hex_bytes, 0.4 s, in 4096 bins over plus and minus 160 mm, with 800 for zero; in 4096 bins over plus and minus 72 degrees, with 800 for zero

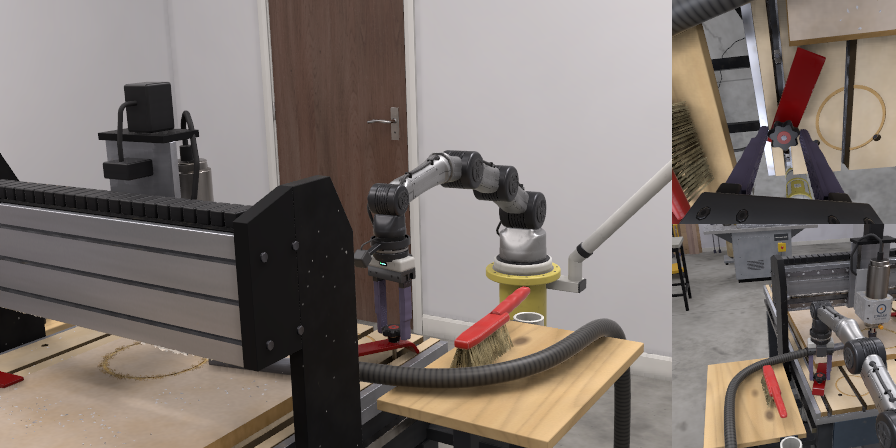R 78 540 1494, 1 100 1, -69 0 73, 45. Camera 1468, -1 22 97, 100 5 0

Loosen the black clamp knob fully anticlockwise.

8C57D880E8008008008F5
